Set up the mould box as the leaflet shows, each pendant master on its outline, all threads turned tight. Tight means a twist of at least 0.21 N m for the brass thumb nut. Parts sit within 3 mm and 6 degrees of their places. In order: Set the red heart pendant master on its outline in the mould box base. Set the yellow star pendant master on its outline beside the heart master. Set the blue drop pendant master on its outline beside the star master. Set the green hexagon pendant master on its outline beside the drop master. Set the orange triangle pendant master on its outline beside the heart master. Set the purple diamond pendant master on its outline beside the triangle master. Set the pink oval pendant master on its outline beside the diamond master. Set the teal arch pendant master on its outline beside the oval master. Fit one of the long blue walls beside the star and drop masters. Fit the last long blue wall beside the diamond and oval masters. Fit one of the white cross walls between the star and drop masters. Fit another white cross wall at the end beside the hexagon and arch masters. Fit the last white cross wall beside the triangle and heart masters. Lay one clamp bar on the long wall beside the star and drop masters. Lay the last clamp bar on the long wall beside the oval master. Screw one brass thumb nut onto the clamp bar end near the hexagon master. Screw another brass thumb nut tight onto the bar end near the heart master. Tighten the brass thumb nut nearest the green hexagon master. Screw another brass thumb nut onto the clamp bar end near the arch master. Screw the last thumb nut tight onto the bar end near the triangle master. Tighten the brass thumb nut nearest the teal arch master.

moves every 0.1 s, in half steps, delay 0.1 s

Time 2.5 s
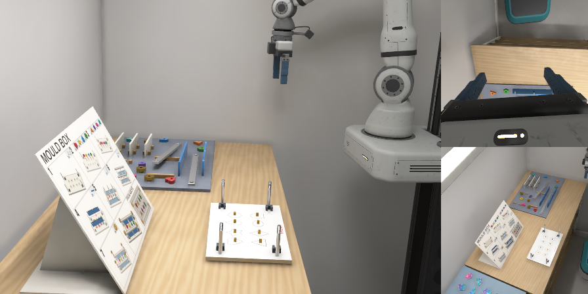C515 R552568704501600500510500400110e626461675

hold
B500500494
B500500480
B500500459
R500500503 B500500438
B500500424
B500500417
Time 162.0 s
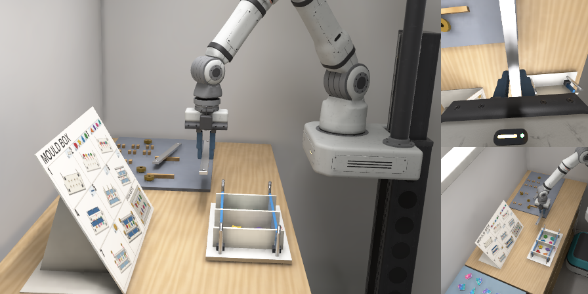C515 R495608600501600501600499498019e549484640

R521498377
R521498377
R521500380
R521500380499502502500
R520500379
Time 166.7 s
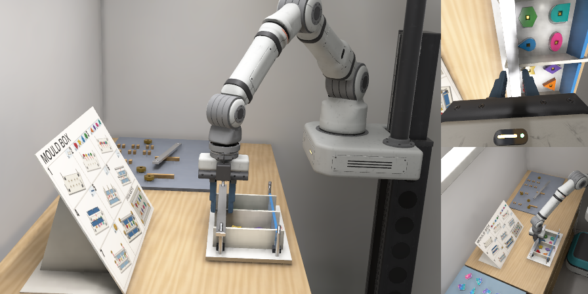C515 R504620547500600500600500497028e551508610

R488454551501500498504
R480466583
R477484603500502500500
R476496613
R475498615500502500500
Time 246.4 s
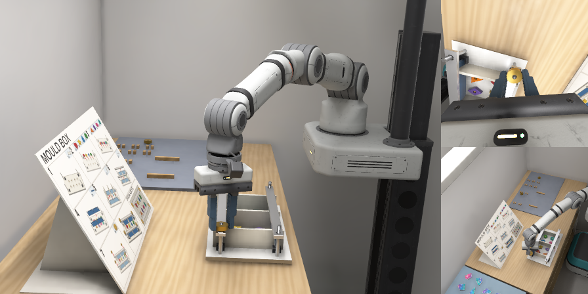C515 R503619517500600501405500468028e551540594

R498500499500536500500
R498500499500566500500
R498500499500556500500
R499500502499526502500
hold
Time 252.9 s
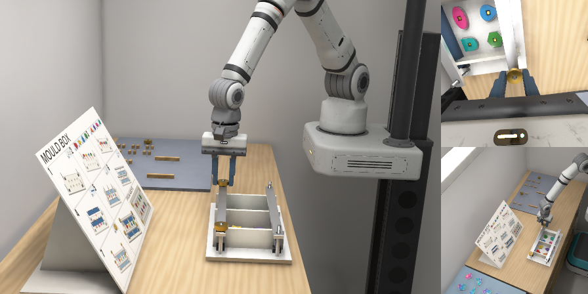C515 R506619586500600501401500511029e550490629

hold
R502500501500502500510
hold
hold
hold
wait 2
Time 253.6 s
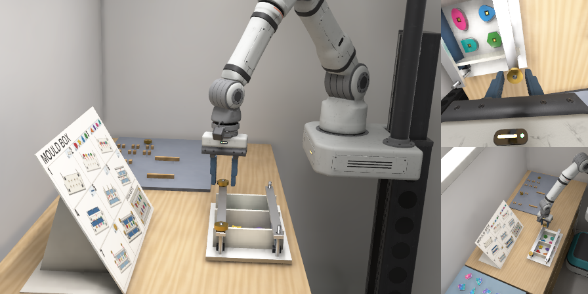C515 R506619586501600501401500513039e550490629

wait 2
R500482500
R498466503
R489450524
R478450551500496500503
R464464583500492500500
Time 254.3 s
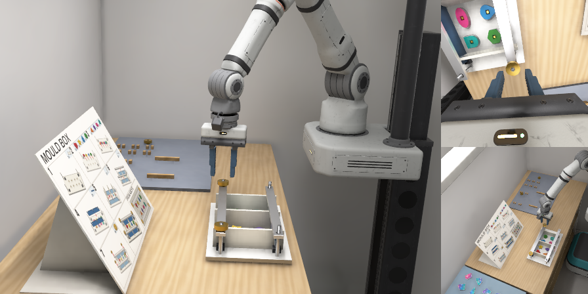C515 R504611591500600501401500512039e552485634

R457482603500486500500
R452496612500478500500
R452500612500472500500
R454502613500466500500
R451500613502462501500
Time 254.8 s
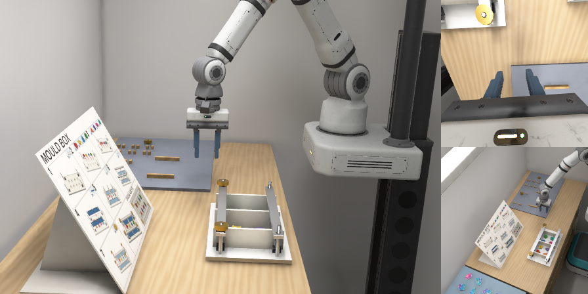C515 R493609614501600500400501495042e549482646

R451498613502460501500
R452498612502460501500
R452500612500460500500
R454500613500460500500
R452500615502460501500
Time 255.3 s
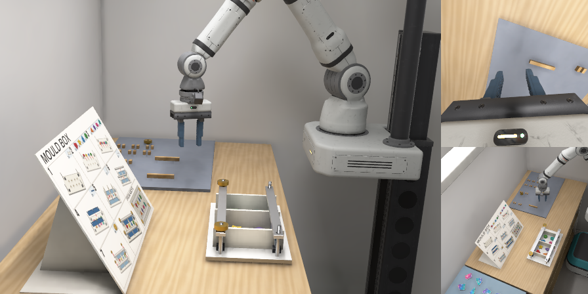C515 R479609645501600499409501459042e541482662

R451498613502460501500
R452500612502460501500
R452500612503460500500
R452500612503460500500
R450500611500460500500
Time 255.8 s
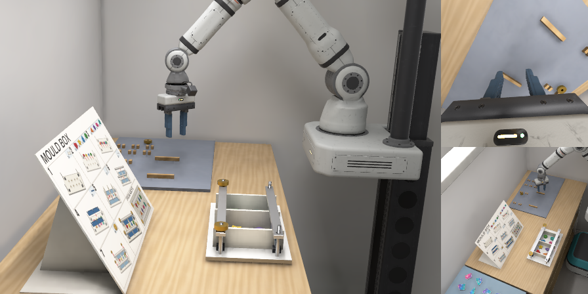C515 R467608673501600500428501431042e535486675

R452500612500460500500
R451500613500460500500
R452500612502460501500
R452502612502462501500
R454506613502464501500
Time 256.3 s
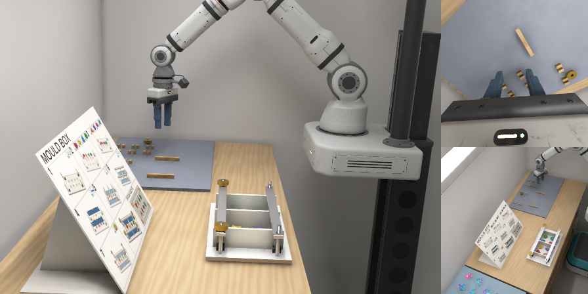C515 R456609698501600500453500412042e529491687

R452510612500468500500
R453522610500474500500
R455536604502482501500
R462558589502490501500
R469574570502494501500
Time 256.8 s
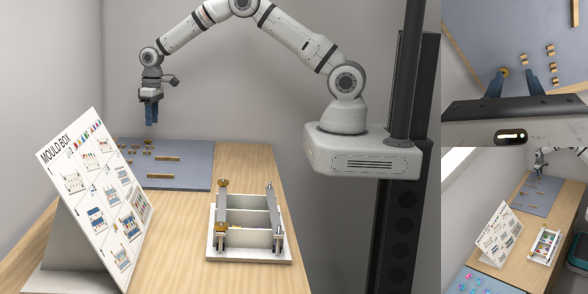C515 R444614725501600500474500404042e521505701

R481572541
R492554517
R499526502
hold
hold
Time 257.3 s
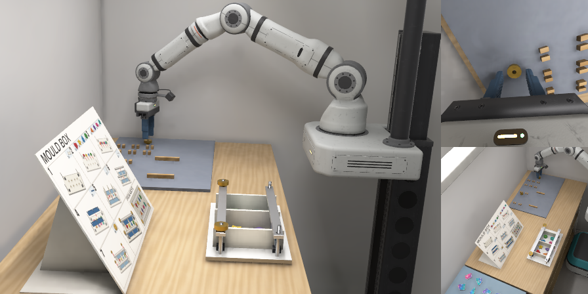C515 R440628732501600500475501403042e515518707

hold
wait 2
R502514501
R502528501
R502532501
R500522500
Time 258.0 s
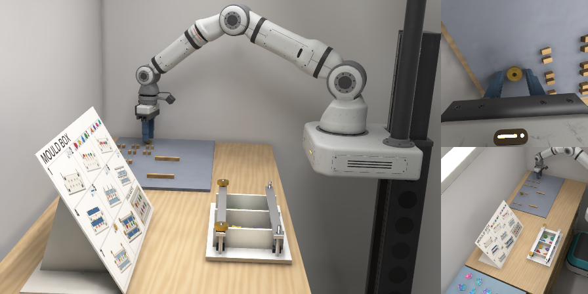C515 R441632732501600500475501403042e514521707

R500510500
R500504500
hold
R500500500500500500460
R500498500500500500460
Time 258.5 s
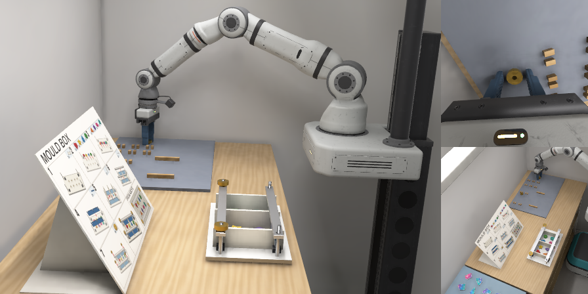C515 R441633732501600500475501403042e513522708

R500498500500500500460
R500500500500500500463
hold
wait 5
R501484498
R502464497
